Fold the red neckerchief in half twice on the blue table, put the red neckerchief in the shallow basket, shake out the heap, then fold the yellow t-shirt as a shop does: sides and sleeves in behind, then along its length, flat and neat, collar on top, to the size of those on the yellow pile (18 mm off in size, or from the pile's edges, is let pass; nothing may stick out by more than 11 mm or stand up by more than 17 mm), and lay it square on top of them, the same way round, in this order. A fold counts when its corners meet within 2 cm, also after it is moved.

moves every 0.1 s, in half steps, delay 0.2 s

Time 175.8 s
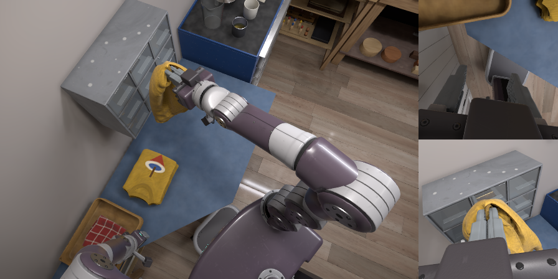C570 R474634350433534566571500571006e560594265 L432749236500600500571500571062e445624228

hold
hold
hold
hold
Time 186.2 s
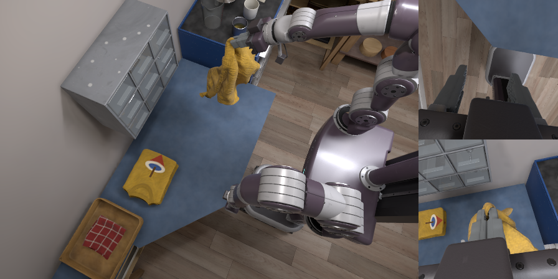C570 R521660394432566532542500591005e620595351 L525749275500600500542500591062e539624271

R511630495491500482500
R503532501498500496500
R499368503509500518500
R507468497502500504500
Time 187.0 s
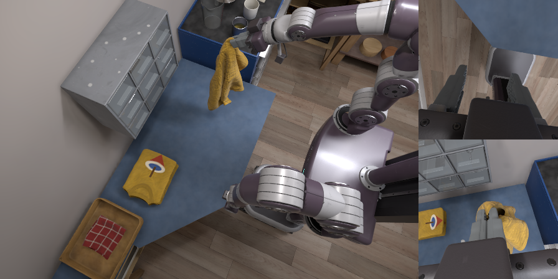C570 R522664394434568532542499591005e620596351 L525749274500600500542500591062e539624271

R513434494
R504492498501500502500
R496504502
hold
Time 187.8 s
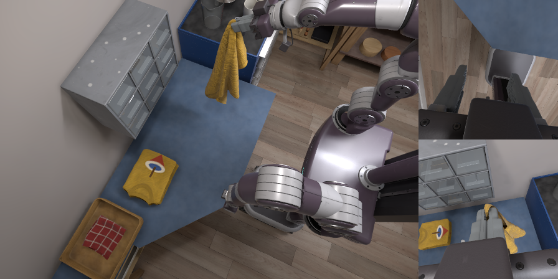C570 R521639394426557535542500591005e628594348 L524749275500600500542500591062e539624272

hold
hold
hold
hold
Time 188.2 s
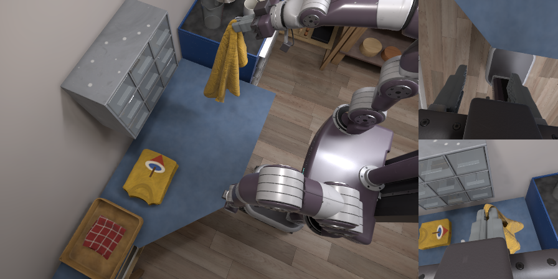C570 R521639394426557535542500591005e628594348 L524749275500600500542500591062e539624272

hold
hold
hold
hold
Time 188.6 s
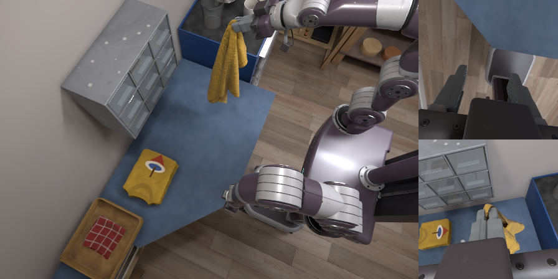C570 R522639394426557535542500591005e628594348 L524749275500600500542500591062e539624272

hold
hold
hold
hold
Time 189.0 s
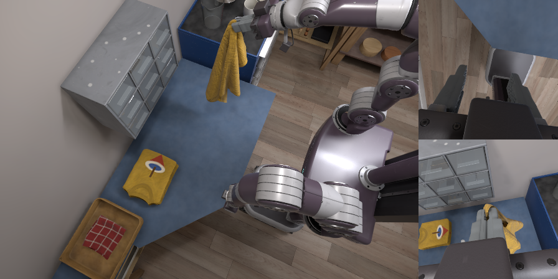C570 R521639394426557535542500591005e628594348 L524749275500600500542500591062e539624272

hold
hold
hold
hold
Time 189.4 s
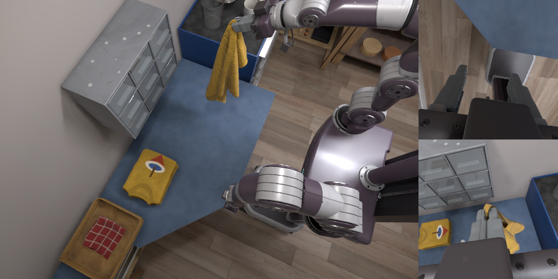C570 R522639394426557535542500591005e628594348 L524749275500600500542500591062e539624272

hold
hold
hold
hold
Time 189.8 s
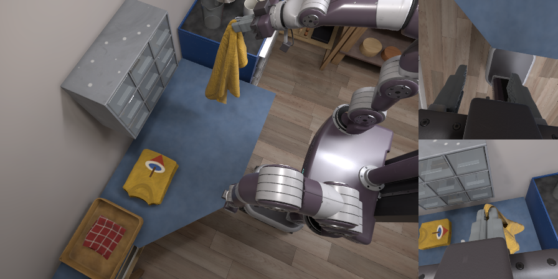C570 R521639394426557535542500591005e628594348 L524749275500600500542500591062e539624272

hold
hold
hold
hold
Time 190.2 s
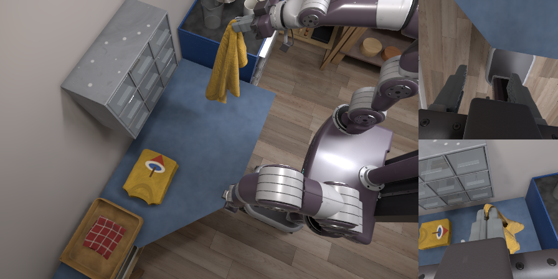C570 R521639394426557535542500591005e628594348 L524749275500600500542500591062e539624272

hold
hold
hold
hold
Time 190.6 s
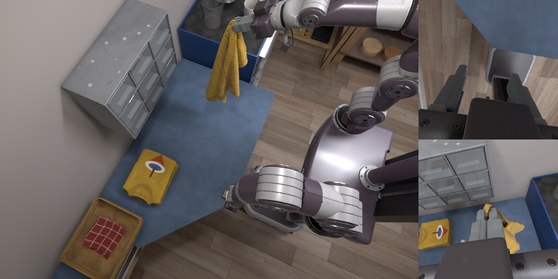C570 R521639394426557535542500591005e628594348 L524749275500600500542500591062e539624272

hold
hold
hold
R500498496500498500500 L499500512501496502503
R498498490 L496504524502494504508
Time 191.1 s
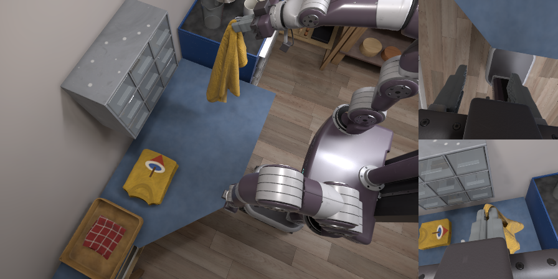C570 R521639394426557535542500591005e628594348 L524749275500600500542500591062e539624272

R498498486500496500500 L493506532503496505500
R497498484 L494504538503498507500
R496498482501496502500 L495502542502502510500
R495498480501494502500e498500501 L495502542504508514504e532510520
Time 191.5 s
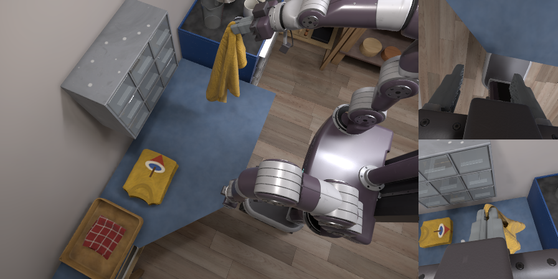C570 R520639392425558533540500591005e628594348 L523751281496600502539500592070e539625276

R494498478500492500500e499500498 L497502546507512514500e558518510
R496496478500494500500e500500500 L503502549508512516500e572522504
R495496476500494500500e499500498 L503502554509512520500e581528497
R493498475500494500500e498500501 L502502556512514521500e588536490
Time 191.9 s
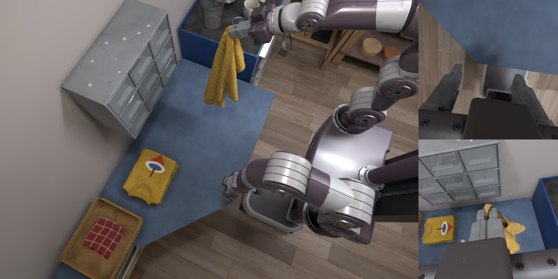C570 R519639387424557530536499593005e628594347 L522752293484598507547501588074e549628280

R491498476500492500500e498500501 L503502558513516523500e593544481
R491498476501492502500e500500500 L505504557514516524503e585546480
R493498477499494503500 L506502550513512523500e551532491
R495498480498496501500 L508500549516512519500e524518504
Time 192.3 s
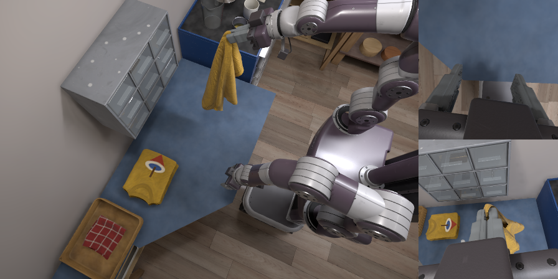C570 R516639382422557526531499595005e627594347 L522753303471594517555502583075e566637277

R494498483500496500500 L507500552517512517500e508512512
R492498479500494500500 L507502557518514520500e502516519
R491498476500492500500 L508504558520514524500e497520526
R493498475500492500500 L508504560523514525500e492522530
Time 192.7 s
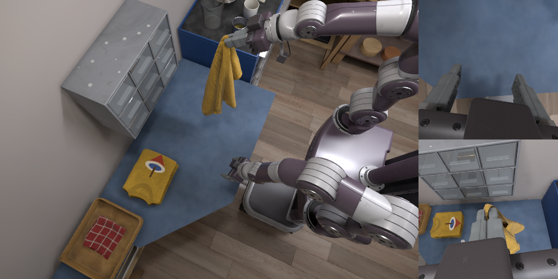C570 R515639378421557523528500596005e626594347 L523754314460586531562501578077e569641279

R493498477500494500500 L509502557522514523503e490526531
R493498477500494500500e497500499 L508502556524514522500e493532528
R492498479501494502500e496498500 L507500552523514520500e493536528
R493496481501496502500 L509502547522512518500e489538534
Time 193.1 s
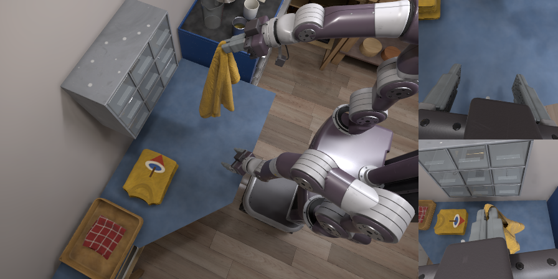C570 R513639373420557519523500597005e626595347 L525755328449570550570501571080e567647286

R495498480500496500500e499502498 L510502544522510518500e491540533
R496498482500494500500e497498499 L509500542519510517500e492538530
R498498486 L508500536518508516500e490536531
R499498487 L507500530517506512500
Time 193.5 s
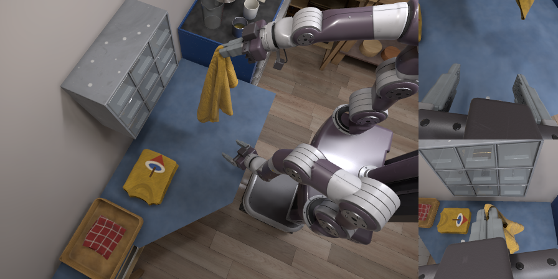C570 R511639370420557517520500598005e625595347 L526755337445557562575500566080e566655293

R499496489500498500500 L507500523513506509500
R501496493 L504498514
hold
hold
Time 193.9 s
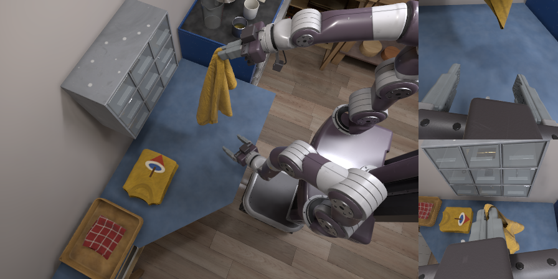C570 R510639368420557516519500598005e625595347 L527756342444547568577500563080e565660296

hold
hold
hold
hold
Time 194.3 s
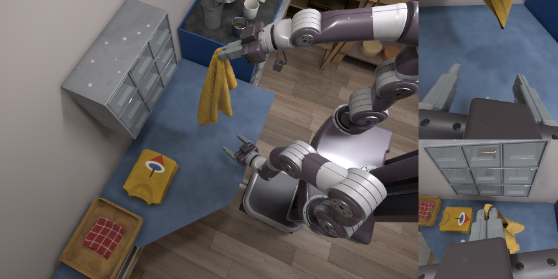C570 R510639368420557516519500598005e624595347 L527756342444547568577500563080e565660296

hold
hold
hold
hold
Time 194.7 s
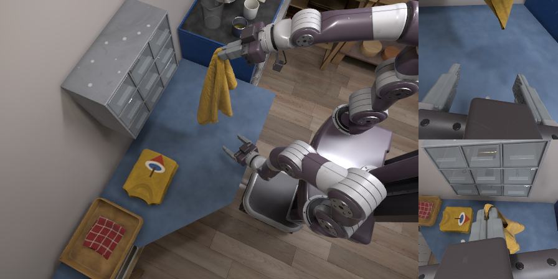C570 R510639368420557516519500598005e624595347 L527756342444547568577500563080e565660296

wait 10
L491496513502500504500e488504517
L481496529504500505500e481506526
Re500498500 L474496539504500503500e486508518
L471492542504502505497
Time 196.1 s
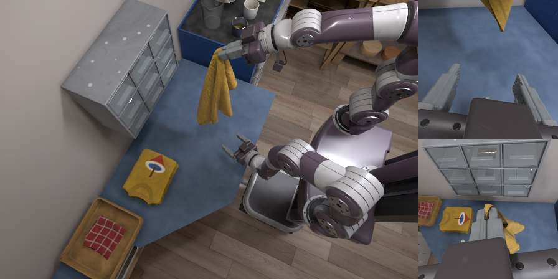C570 R511639368420557516519500598005e624595347 L525755345444545569578500563080e563661299

L469490543506502504500
L469492543506500504500
L469494543504500505500
L469492543504500505495
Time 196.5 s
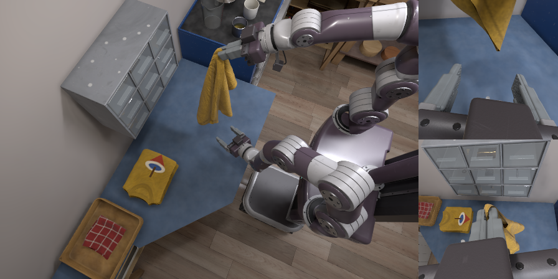C570 R511639368420557516519500598005e624595347 L518754355443541571578500563077e561663301

L472492540506500504500
L475494536506502504496
L480494532504502503500
L481494526504500503496
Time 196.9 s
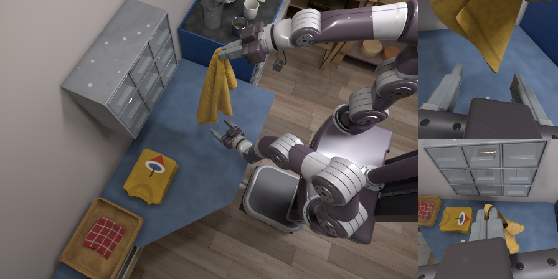C570 R510639368420557516519500598005e624595347 L511753365442536573578500562068e559667304

L487494519
L494496510
L497496504
hold
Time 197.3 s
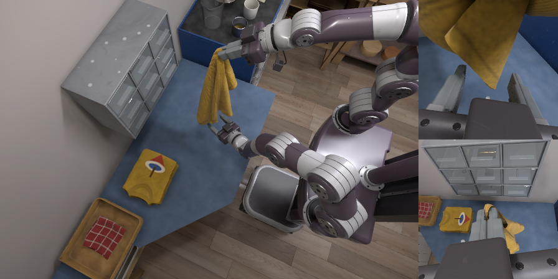C570 R511639368420557516519500598005e625595347 L508752369442535574578500562064e558669306

hold
L502498499501500502488
hold
hold
hold
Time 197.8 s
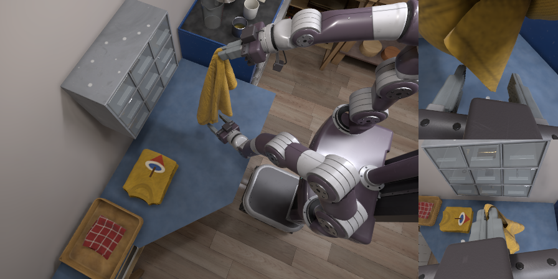C570 R511639368420557516519500598005e625595347 L508752369441534574578500562064e558669306

hold
hold
L501498497500500500478
hold
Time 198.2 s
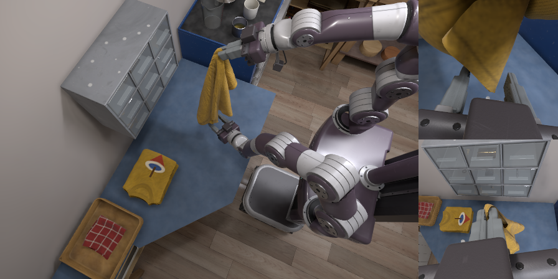C570 R511639368420557515519500598005e625595347 L508752369441534574578500562052e558669306

hold
hold
L502498499500500500490
L502498499500500500490
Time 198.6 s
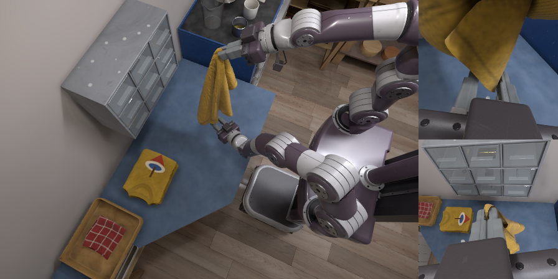C570 R510639368420557515519500598005e625595347 L508752369442534574578500562030e558669306

L502498499500500500490
hold
hold
hold
